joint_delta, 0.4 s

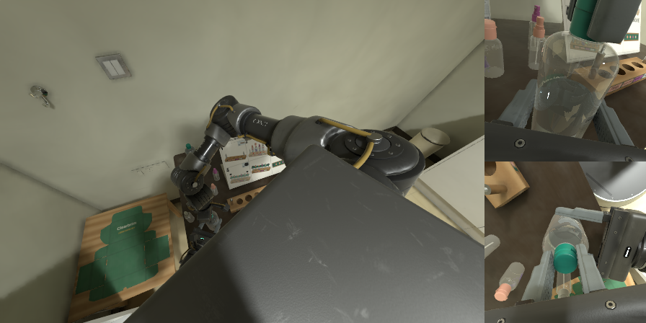R joints 71 12 -117 107 -66 -26 135, 360 -102 153, 0 0 -100, -76 65 0, 27. L joints 12 9 -76 64 11 17 -160, 364 -108 64, 46 -86 -22, -88 -47 0, 62. Torso joints 928. Base. Head -44 54. Camera 102 -50 864, 42 -41 -81, -70 -72 0

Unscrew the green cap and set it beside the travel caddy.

R519491473506524509240491 L500500500501500499500490 B500500500 E501500
